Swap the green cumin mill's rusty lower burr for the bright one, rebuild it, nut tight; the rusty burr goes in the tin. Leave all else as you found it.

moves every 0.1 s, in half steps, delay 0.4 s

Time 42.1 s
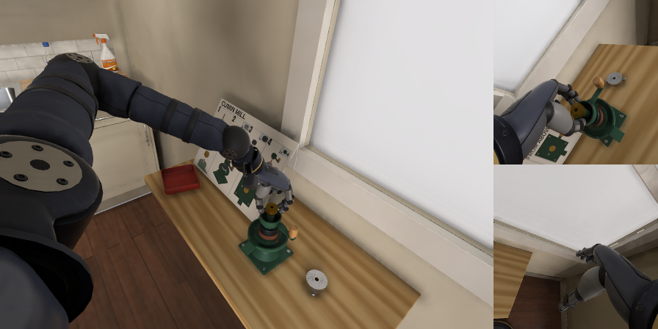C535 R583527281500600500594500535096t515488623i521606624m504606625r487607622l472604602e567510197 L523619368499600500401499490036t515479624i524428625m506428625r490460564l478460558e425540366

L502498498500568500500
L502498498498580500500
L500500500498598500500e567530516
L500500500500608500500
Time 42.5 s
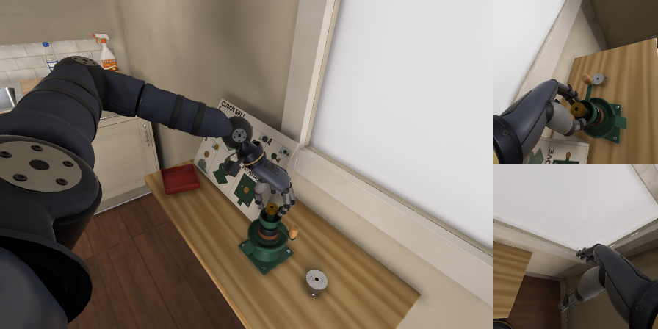C535 R583527280500600500594500535096t515488623i521606624m504606625r487607622l472604602e567510197 L523619369499600500404499529036t515479624i524428625m506427625r490460566l479460559e427542366

L502498500500610500500
L500502498500610502500
L500502500500610502500
L500500500502612502500
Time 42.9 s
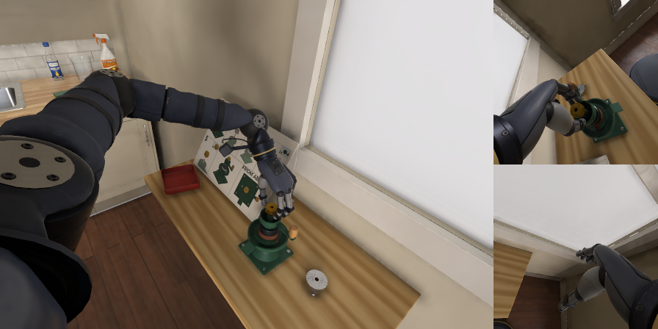C535 R583527281500600500594500535096t515488623i521606624m504606625r487607622l472604602e567509197 L523618369500600500450500587036t515479624i524428625m506427625r490459566l479460559e442549369

L500500500502612502500e582506491
L500500500502610502500
L500500500502610502500
L498500500502582502500
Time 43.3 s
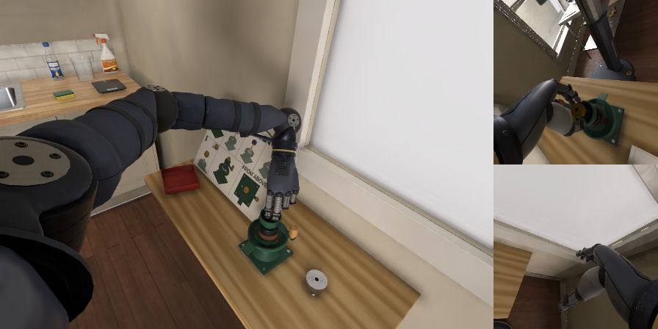C535 R583527281500600500594500535096t515488623i521606624m504606625r487607622l472604602e567509197 L523619368501600499530500595036t515479624i524428625m506427625r490459566l479460559e461555369

L498500502502538502500
hold
hold
hold
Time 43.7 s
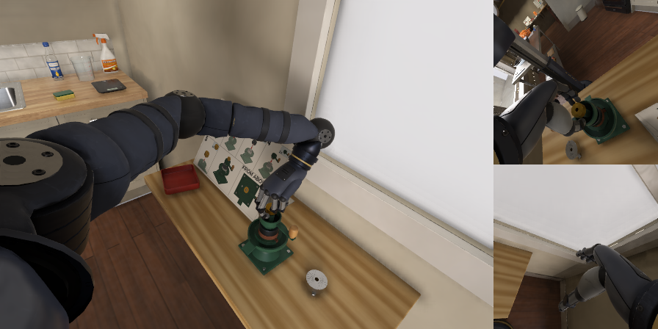C535 R584527280500600500594500535096t515488623i521606624m504606625r487607622l472604602e567510197 L523619368500600499587500549036t515479624i524428625m506427625r490459566l479460559e472555367

hold
hold
hold
hold
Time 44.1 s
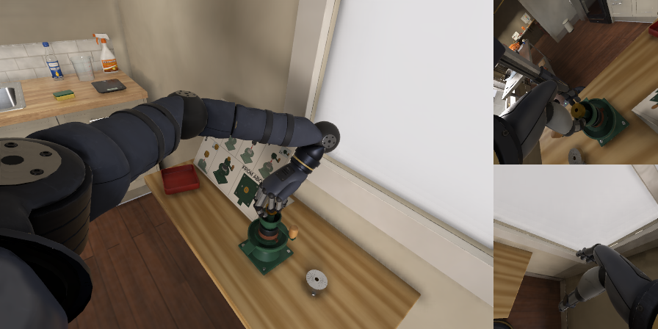C535 R583527281500600500594500535096t515488623i521606624m504606625r487607622l472604602e567510197 L523619368500600499589500546036t515479624i524428625m506427625r490459566l479460559e472556367

Lt500499500m500501500
Lt500495500i500504500m500505500
hold
Lt500495500i500504500m500505500
Lt500496500i500504500m500505500
Lt500501500i500504500m500501500
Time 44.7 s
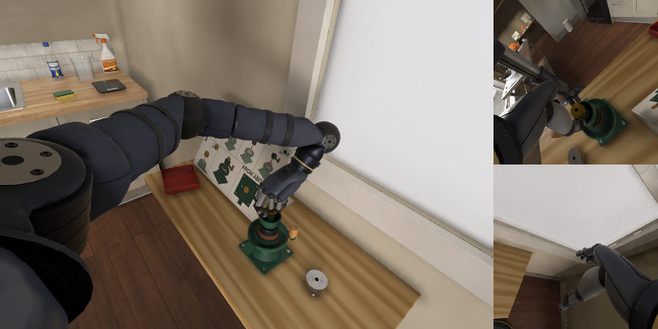C535 R583527281500600500594500535096t515488623i521606624m504606625r487607622l472604602e567510197 L523619368500600500589500546035t515478624i524428625m506428625r490459566l479460559e472556367

Li500502500
Lt501493498m500504498
Lt501487498i499504499m500506498r500500497l500500498
L500500500500476500500t501489498
L500500500502438500500t501489498m500506498r500500497l501500497
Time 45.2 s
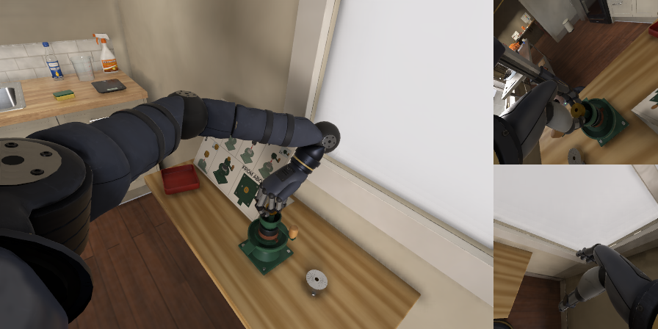C535 R583527280500600500594500535096t515488623i521606624m504606625r487607622l472604602e567510197 L523619368500600500589500546027t515475624i524434625m506433626r490459566l479460559e472556367

L498500500500410500500i499505499m500507498r500500497e465496507
L498500500500396498500l501499498
L500500500500392498500t501489497r500500497l500500498
L500500500500390500500t501487496i499506498m499508497l500500498
L500500500500390500500t501486496m499509497r500499497l500500498
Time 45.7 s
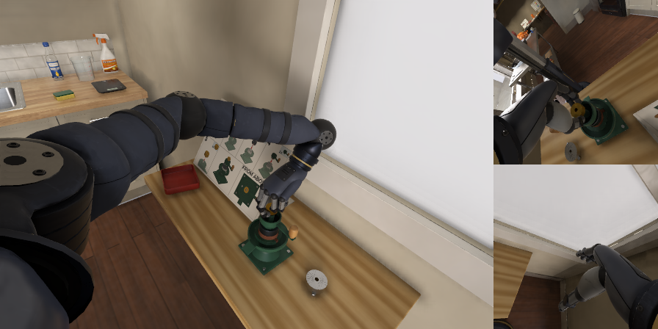C535 R584527280500600500594500535096t515488623i521606624m504606625r487607622l472604602e567509197 L523619368500600501571500570024t515473624i524434625m506433625r490460563l479460556e468556368

L500500500500390498500t502485496i499507498l500499498
L500500502500390498500r500499498l500499498
L500500502502390498500r500499498
L500500502502398498500
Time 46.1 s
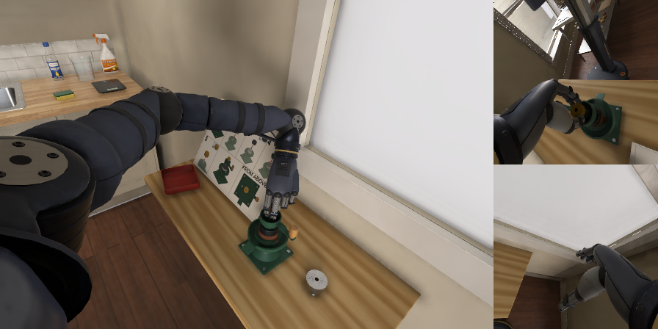C535 R583527280500600500594500535096t515488623i521606624m504606625r487607622l472604602e567509197 L523619368499600500497500600024t515472624i524434625m506433625r490460559l479460554e452553370

L500500502502412498500
L500500502502422498500t500486496r499499499l500499499
L500500502500430498500
L500500502500438500500
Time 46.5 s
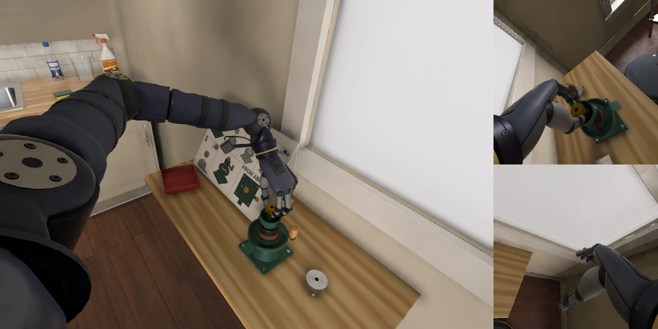C535 R583527280500600500594500535096t515488623i521606624m504606625r487607622l472604602e567509197 L523619368499600500425499566023t516472624i524434625m506433625r490458557l478459551e433546368

L500500502500442500500t499486496i499506498m500508497r500499500
L498500500500444500500t498491498i499504499m500506498
L498500500500442500500t498490498i499505499
L500500502500440500500i499505499
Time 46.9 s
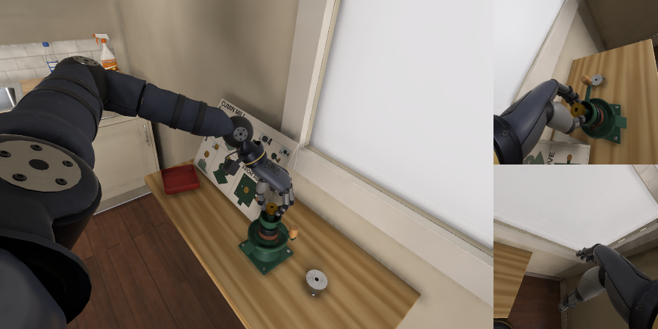C535 R583527280500600500594500535096t515488623i521606624m504606625r487607622l472604602e567509197 L523619368500600500402500521023t516472624i524434625m506434625r490458556l478458551e427541366

L500500502502438500500
L498500502502432500500
L498500502500416500500
L500500502500400500500t500489497m500508497
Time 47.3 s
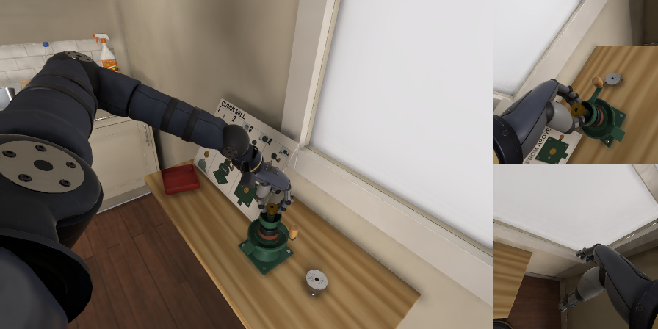C535 R584527280500600500594500535096t515488623i521606624m504606625r487607622l472604602e567509197 L523619368499600499404499473024t515473624i524434625m506433626r490457556l478458550e425540366

L500500502500392500500t500487496i499506498e579544518
L498500502500390500500t501485496i499507498m500509497
L498500502502390502500i499506498
L498500502500400502500
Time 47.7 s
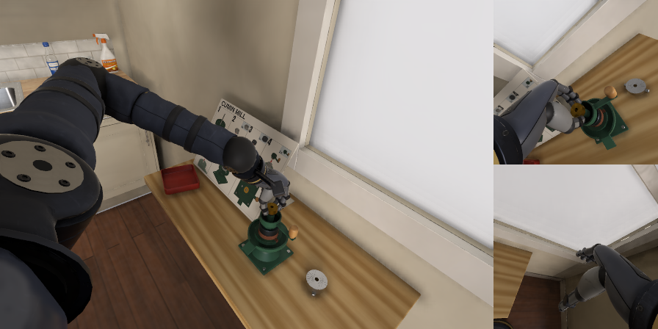C535 R583527280500600500594500535096t515488623i521606624m504606625r487607622l472604602e567509197 L523619368500600499434499425024t514473625i524434625m506433626r490457556l478458550e433546368

L498500500500440502500
hold
Lt502487496i499504499m499507497
Lt501489497i500502499m500506498
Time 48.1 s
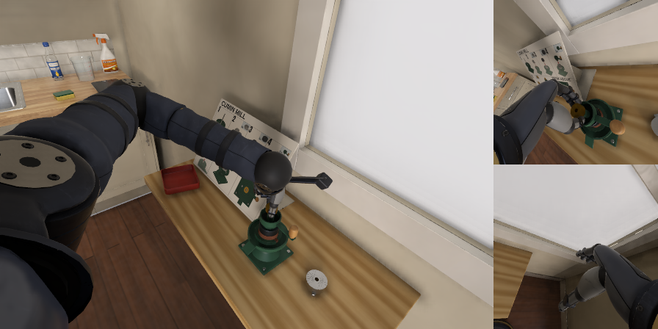C535 R584527280500600500594500535096t515488623i521606624m504606625r487607622l472604602e567509197 L523619368501600500509500400024t514473624i524435625m506434625r490457556l478458550e452555369

Lt500492498m500504498
L498500500500508502500t500497500i500501500m500501500
L498500500500522500500t499501500i500499500m500499500
L498500500500544500500t499502500i500498500m500498500
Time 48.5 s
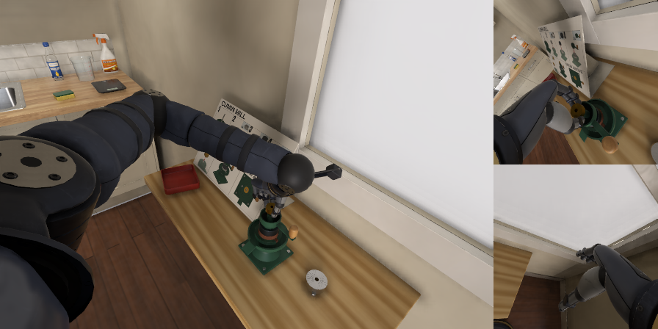C535 R584527281500600500594500535096t515488623i521606624m504606625r487607622l472604602e567509197 L523619368500600500526500403024t514473624i524435625m506434625r490457556l478458550e454556369

L498500500500566500500t499503500i500497500m500496500
L498500500498590500500t499504500i500495500m500495500
L498500500498604500500t500503500r500500503l500501501
L498498498500610498500t501501500r500502506l501502505
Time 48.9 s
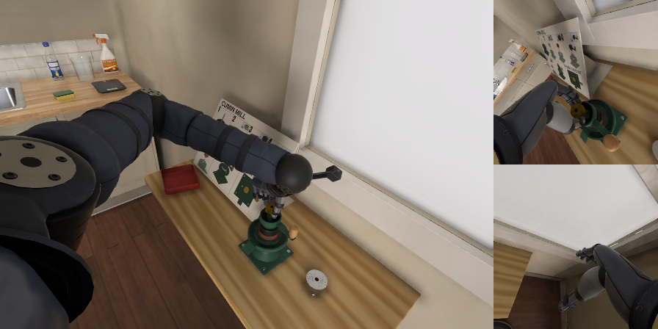C535 R584527280500600500594500535096t515488623i521606624m504606625r487607622l472604602e567509197 L523619368500600500514500401027t515475625i524434625m506433625r490457556l478458550e451555370

L498498498500608498500i500499501r500504505l501503505
L500498498500592498500i500499501r500502505l501501506
L502498498500576498500r500501505
L502500500498568498500r500499503l500500503
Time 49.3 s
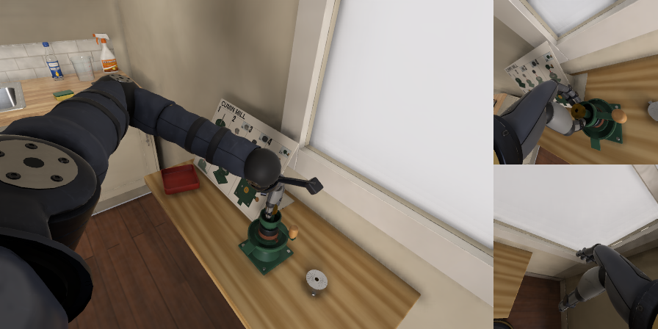C535 R583527281500600500594500535096t515488623i521606624m504606625r487607622l472604602e567509197 L523619369499600500449499414036t514479625i524429625m506428625r490457558l478459551e433546368

L500500502498564498500r500500502
L500498502500560498500l500500501
L500498500500556498500
L500500500500556500500
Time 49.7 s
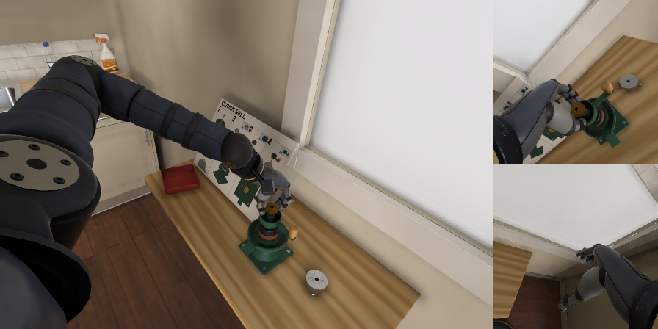C535 R583527280500600500594500535096t515488623i521606624m504606625r487607622l472604602e567509197 L523619368499600500409499457036t515479625i524428626m506428625r490460564l479461558e426541366

L500500500500562500500
L502498500500568500500
L502498498500570500500
L502500498500582500500
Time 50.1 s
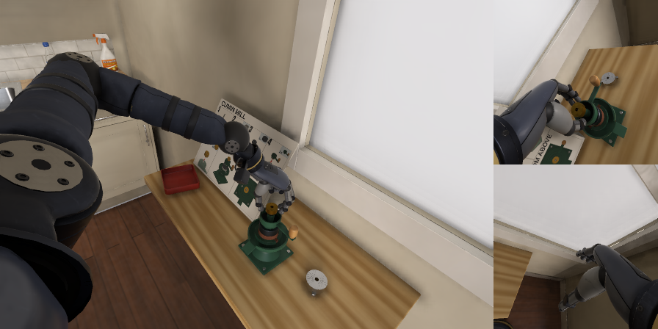C535 R583527280500600500594500535096t515488623i521606624m504606625r487607622l472604602e567509197 L523619369500600500400500506036t515479625i524428626m506428625r490460566l478461559e426541366

L500500500500598500500e569534515
L500500500498608500500
L502498500500610500500
L502502498500610502500
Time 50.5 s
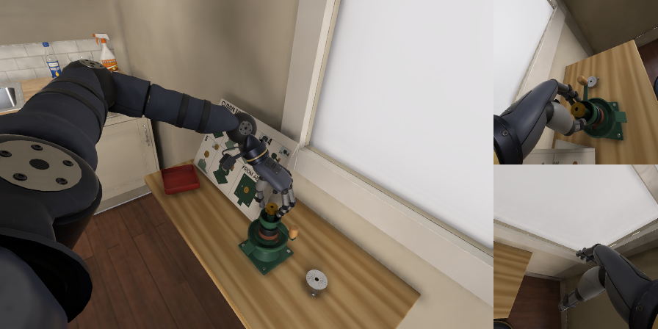C535 R583527281500600500594500535096t515488623i521606624m504606625r487607622l472604602e567509197 L523619369499600501416499555036t515479625i524428626m506428625r490460566l478461559e434546368

L500500500502610502500e599522499
L500500500502612502500
L498500500502612502500
L498502500502610502500
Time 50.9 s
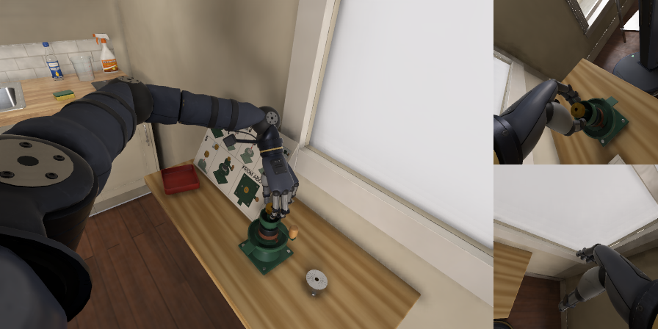C535 R583527281500600500594500535096t515488623i521606624m504606625r487607622l472604602e567509197 L523618369501600500481500598036t515479625i524428626m506428625r490460566l478461559e452554370

L500500502502608502500e547494492
L500500500502578502500
L500498500502534502500
hold
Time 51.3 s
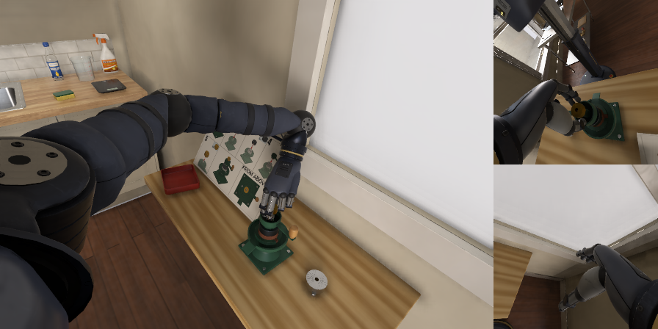C535 R583527280500600500594500535096t515488623i521606624m504606625r487607622l472604602e567509197 L523619368501600499560500580036t515479625i524428626m506428625r490460566l478461559e468556368

hold
L498502502
hold
L500500500t500494500i500506500m500505500
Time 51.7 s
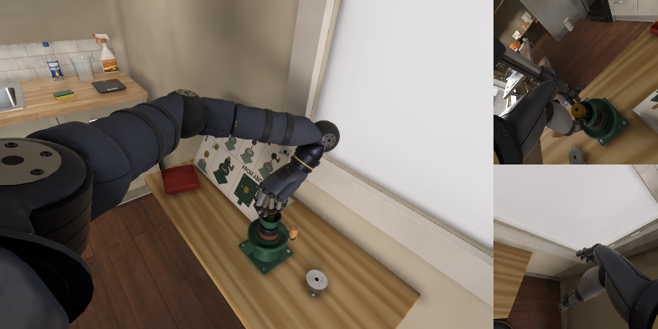C535 R584527280500600500594500535096t515488623i521606624m504606625r487607622l472604602e567510197 L523618368500600499589500545036t515479625i524428626m506428625r490460566l478461559e472555367

hold
Lt500494500i500506500m500505500
Lt500499500i500506500m500505500
Lt500496499i499503499m500502499
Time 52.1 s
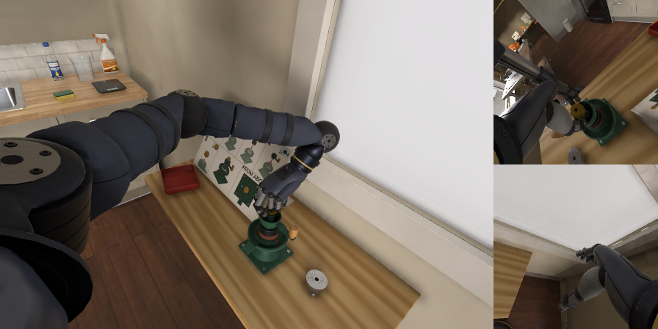C535 R583527281500600500594500535096t515488623i521606624m504606625r487607622l472604602e567510197 L523619369500600499589500546036t515479625i524428626m506428625r490460566l478461559e472555367

Lt501489497i499505498m500504498r500500498l501500498
Lt502483495i498507497m500506497r500500497
Lt502483495m500507497r500500497l501500497
L500500500502488500500i499509498r500500497
L500498498502454500500m500508498r500500497l500500498e488496504
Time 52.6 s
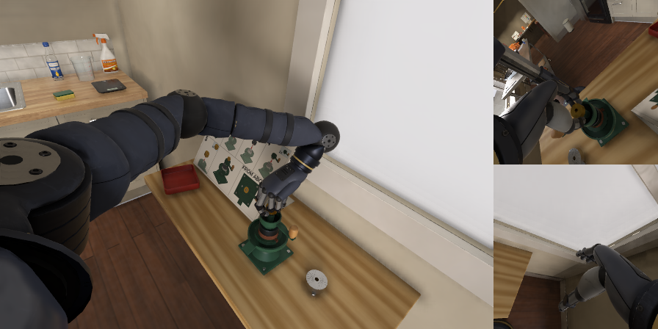C535 R583527280500600500594500535096t515488623i521606624m504606625r487607622l472604602e567510197 L523618369500600500589500546026t515475625i524434626m506433626r490460566l478461559e472555367

L498498498500420500500t502485496r500500497l500500498
L498500500500402500500r500500497l500499498
L500500500500394500500
L500500500500390498500m499507497r500499497l500499498e425484510
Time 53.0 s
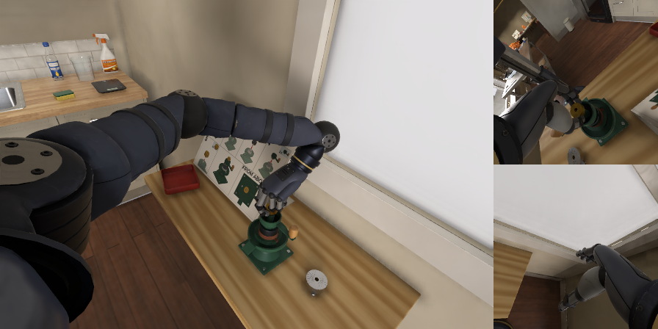C535 R584527280500600500594500535096t515488623i521606624m504606625r487607622l472604602e567510197 L523619369500600501585500553024t515472624i524434625m507433625r490460562l479461556e471555368

L500500500500390498500
L500500500500390498500
L500500500502390498500r500499499l500499498
L500500500502388498500
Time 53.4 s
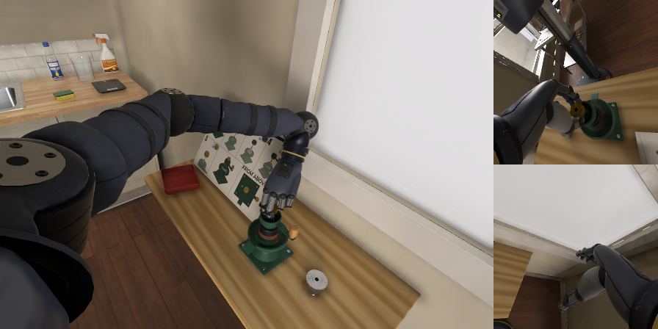C535 R583527281500600500594500535096t515488623i521606624m504606625r487607622l472604602e567510197 L523619368499600500527500596024t515473624i525434626m507434625r490460559l479460554e459554370

L500500502502394498500
L500500502502408498500m500506498r499498499
L500500502502418498500
L500500502502426498500
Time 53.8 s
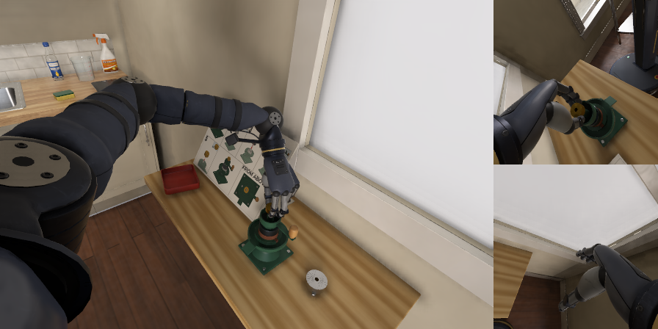C535 R583527280500600500594500535096t515488623i521606624m504606625r487607622l472604602e567510197 L523619368499600501447499585023t515473624i525434626m506434625r490459557l478459551e439548369

L500500502500434498500
L500500502500440498500
L500500500500444500500
L500500500500444500500
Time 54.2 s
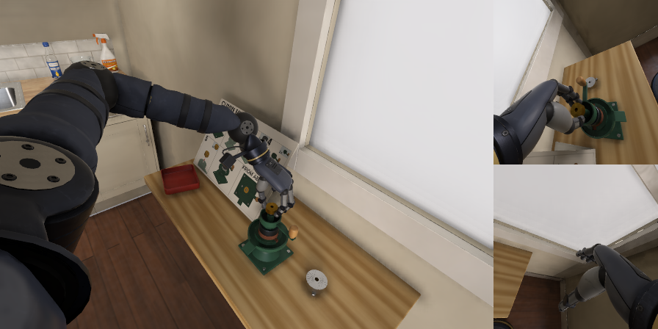C535 R583527280500600500594500535096t515488623i521606624m504606625r487607622l472604602e567510197 L523619368499600500405499532023t515472624i525434626m506434625r490457556l478458551e428542366

L500500500500440500500
L500500500500438500500
L500500502500436500500
L500500502500424500500t503485496i497510497
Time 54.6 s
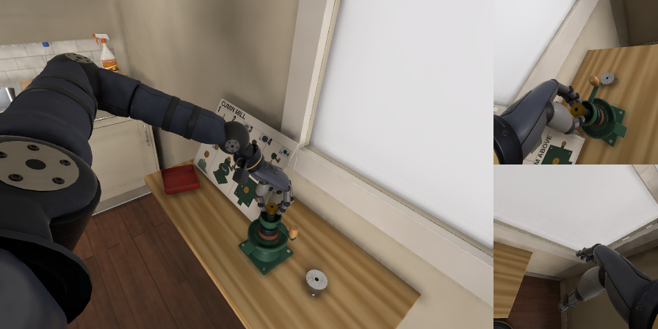C535 R583527280500600500594500535096t515488623i521606624m504606625r487607622l472604602e567510197 L523619368500600500401500488023t515472624i525434626m506434625r490457556l478458551e425540365

L500500502502406500500
L502498502502394500500
L502496502500390500500e593540516
L500496502500390500500
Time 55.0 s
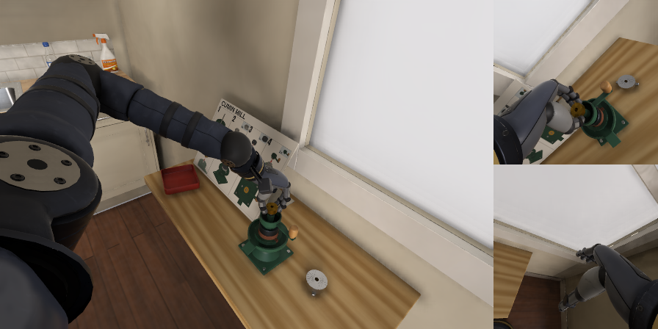C535 R583527280500600500594500535096t515488623i521606624m504606625r487607622l472604602e567510197 L523618368500600500417499444023t515472624i525434626m506435625r490457556l478458551e428543367

L500494500500392502500
L500496500500422502500t501484496i499509497m500503499
L500498500500466502500
hold
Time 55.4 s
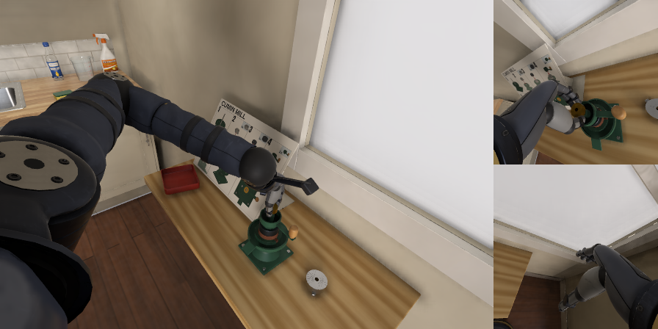C535 R583527280500600500594500535096t515488623i521606624m504606625r487607622l472604602e567509197 L523618369501600500481500402023t516473624i523434626m506435625r490457556l478458551e446551370

hold
L498482500498514502500
L494468499498526502500
L469476494500536500500
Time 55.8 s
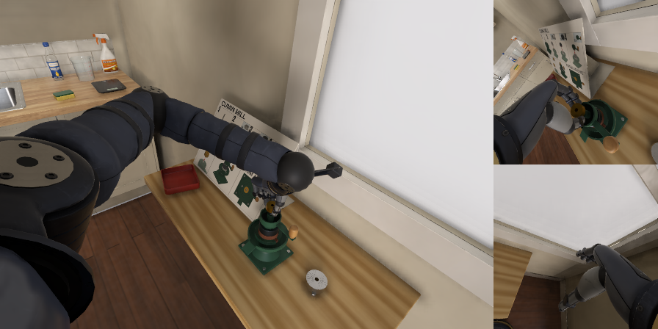C535 R584527280500600500594500535096t515488623i521606624m504606625r487607622l472604602e567510197 L523617369500600501527501404023t515473624i524435625m506435625r490457556l478458551e455555370

L440496486500544498500
L417518481500550500500
L410536477500554500500
L419554478498552500500
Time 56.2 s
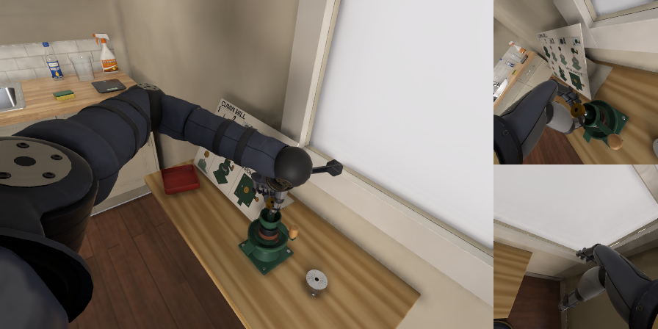C535 R584527281500600500594500535096t515488623i521606624m504606625r487607622l472604602e567510197 L522613368500600500514500401023t515473624i524434625m506435625r490457556l478458550e448552370

L431568483498548500500
L448582487498540500500
L462592491498532500500
L477600495500524500500
